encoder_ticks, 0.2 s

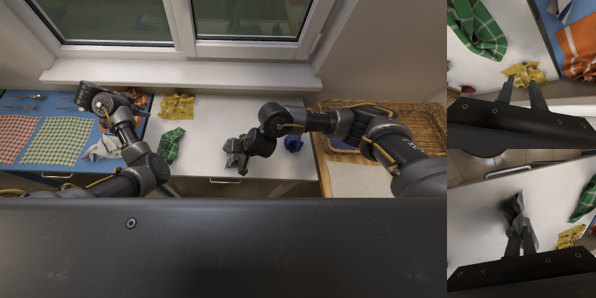R joints 55 21 -88 113 -68 -51 164, 421 -47 888, 32 28 -91, -5 96 28, 8. L joints 29 -8 32 93 32 -108 -104, 576 328 931, 36 -39 -85, 73 69 0, 31. Torso joints 865. Base. Head 0 64. Camera 112 0 1539, 43 0 -90, 0 -100 0
2675,2289,1049,3329,1274,1468,3919,8,2377,1952,2408,3105,2413,824,868,31,865,0,0,2048,2049,2779

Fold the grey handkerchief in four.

2644,2350,1061,3351,1354,1467,3834,6,2377,1952,2408,3105,2413,824,869,31,865,0,0,2048,2049,2778
